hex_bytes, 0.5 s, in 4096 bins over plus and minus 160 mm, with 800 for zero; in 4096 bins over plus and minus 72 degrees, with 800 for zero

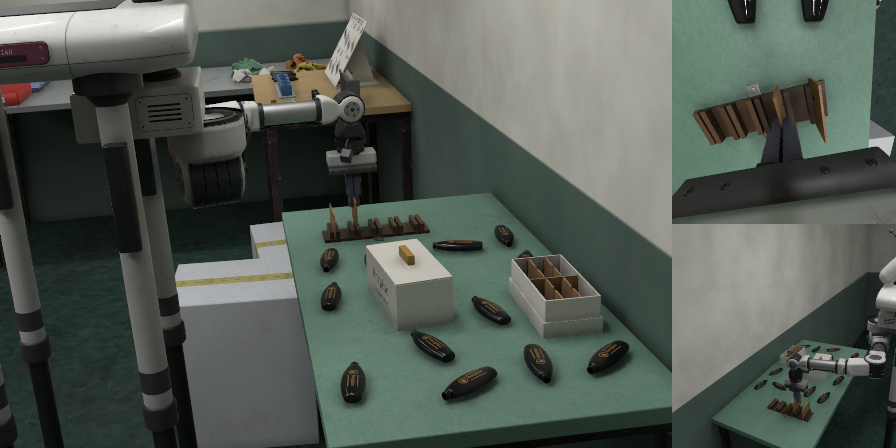R 4 621 1954, 1 100 0, -99 1 -11, 2. Base. Camera 708, -2 33 95, 100 6 0

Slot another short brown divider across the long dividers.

CFE5256C77FC8029D2FFF800800800
